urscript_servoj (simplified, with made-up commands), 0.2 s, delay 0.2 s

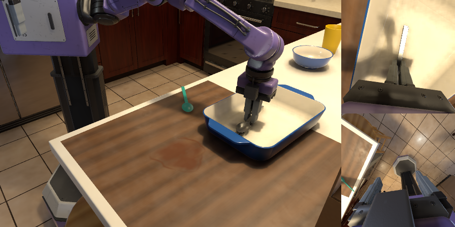R joints 139 1 72 76 106 109 -148, 416 80 1190, 0 0 -100, 0 -100 0, 94. L joints 128 45 -40 51 34 -77 -70, 396 737 945, 1 -1 -100, 50 87 0, 10. Torso joints 750. Camera 1085 581 1398, -83 -9 -55, -10 99 -1
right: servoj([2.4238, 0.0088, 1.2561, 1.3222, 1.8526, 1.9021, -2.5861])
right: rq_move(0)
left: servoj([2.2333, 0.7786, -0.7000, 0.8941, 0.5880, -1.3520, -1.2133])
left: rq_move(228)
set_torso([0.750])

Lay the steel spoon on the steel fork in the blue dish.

left: servoj([2.2326, 0.7797, -0.6991, 0.8908, 0.5883, -1.3550, -1.2119])
left: rq_move(190)
